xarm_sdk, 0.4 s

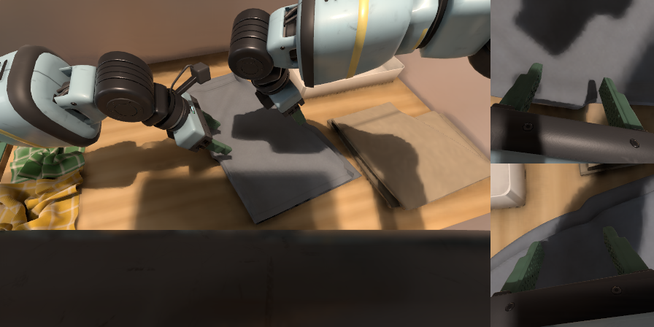R 539 -116 872, 22 -50 -84, -92 -39 0, 71. L 463 60 860, 21 -52 -83, -92 -39 0, 69. Base. Head 0 62. Camera 202 0 1215, 47 0 -88, 0 -100 0
right.set_servo_cartesian([539.4, -115.9, 872.4, -179.9, -33.3, -66.9])
right.set_gripper_position(552)
left.set_servo_cartesian([463.4, 59.8, 859.5, 179.8, -34.0, -67.2])
left.set_gripper_position(535)
base.move(0.0, 0.0, 0.0)
head.move(0.0, 61.9)

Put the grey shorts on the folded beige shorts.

right.set_servo_cartesian([540.3, -115.9, 828.7, -179.8, -33.6, -67.1])
left.set_servo_cartesian([463.8, 52.7, 823.1, 179.8, -34.2, -67.7])
base.move(-0.1, 0.0, 0.0)
